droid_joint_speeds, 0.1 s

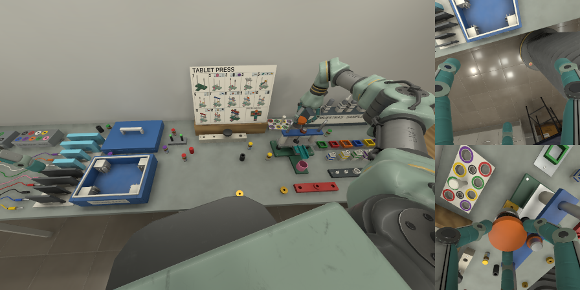R joints 86 63 -94 53 -118 100 -25, 502 -606 187, 0 0 -100, -96 26 0, 51, tips 0 -33 146, 29 17 146, -29 17 146. L joints 132 67 -96 122 -111 138 -83, 329 329 451, 0 0 -100, 0 -100 0, 142, tips 0 82 147, 71 -41 147, -71 -41 147. Torso joints 469. Base. Camera 98 -24 679, 59 -20 -78, -31 -95 0

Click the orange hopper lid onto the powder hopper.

[-0.01, -0.02, 0.00, -0.03, 0.01, -0.01, -0.01, 0.74, 0.000, 0.000, 0.000, 0.013, -0.011, -0.003, 0.000, 0.000, 0.000, 0.00, 0.00, -0.01, -0.01, 0.00, 0.00, -0.01, 0.00, 0.000, 0.000, 0.000, 0.000, 0.000, 0.000, 0.000, 0.000, 0.000, 0.000, 0.000, 0.000, 0.00]
